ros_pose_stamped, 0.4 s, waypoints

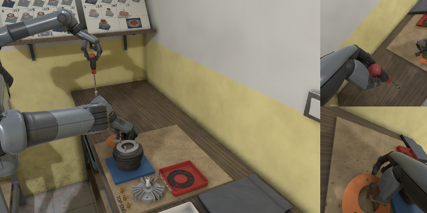R 550 167 51, 3 9 -100, 79 -61 -3, 11, tips 18 27 108, 25 63 109, 6 45 66, -13 42 58. L 499 447 398, 0 0 -100, -94 34 0, 20, tips 16 -28 124, 25 -67 125, 6 -60 123, -14 -43 57. Base. Camera 223 -862 738, 40 81 -43, 89 -45 -2
right_pose: {position: {x: 0.5505, y: 0.1668, z: 0.0512}, orientation: {x: -0.896, y: -0.441, z: -0.032, w: 0.032}}
right_gripper: {position: 0.0109}
right_thumb: {thumb_x: 0.0177, thumb_y: 0.0267, thumb_z: 0.1082}
right_index: {index_x: 0.0254, index_y: 0.0633, index_z: 0.1091}
right_middle: {middle_x: 0.0056, middle_y: 0.0449, middle_z: 0.0656}
right_ring: {ring_x: -0.0134, ring_y: 0.0418, ring_z: 0.0584}
left_pose: {position: {x: 0.4992, y: 0.4474, z: 0.3980}, orientation: {x: -0.574, y: 0.819, z: 0.002, w: 0.000}}
left_gripper: {position: 0.0198}
left_thumb: {thumb_x: 0.0163, thumb_y: -0.0275, thumb_z: 0.1236}
left_index: {index_x: 0.0254, index_y: -0.0673, index_z: 0.1250}
left_middle: {middle_x: 0.0056, middle_y: -0.0603, middle_z: 0.1231}
left_ring: {ring_x: -0.0136, ring_y: -0.0431, ring_z: 0.0567}
base: {forward: 0.0000, left: 0.0000, turn_left: 0.000}

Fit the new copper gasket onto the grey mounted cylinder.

right_pose: {position: {x: 0.5501, y: 0.1618, z: 0.1553}, orientation: {x: -0.897, y: -0.441, z: -0.031, w: 0.033}}
right_gripper: {position: 0.0000}
right_thumb: {thumb_x: 0.0188, thumb_y: 0.0297, thumb_z: 0.1062}
right_index: {index_x: 0.0255, index_y: 0.0594, index_z: 0.1075}
right_middle: {middle_x: 0.0056, middle_y: 0.0450, middle_z: 0.0655}
right_ring: {ring_x: -0.0132, ring_y: 0.0410, ring_z: 0.0590}
left_pose: {position: {x: 0.4990, y: 0.4473, z: 0.3984}, orientation: {x: -0.574, y: 0.819, z: 0.002, w: 0.000}}
left_gripper: {position: 0.0050}
left_thumb: {thumb_x: 0.0192, thumb_y: -0.0416, thumb_z: 0.1197}
left_index: {index_x: 0.0244, index_y: -0.0548, index_z: 0.1210}
left_middle: {middle_x: 0.0046, middle_y: -0.0586, middle_z: 0.1224}
left_ring: {ring_x: -0.0135, ring_y: -0.0432, ring_z: 0.0567}
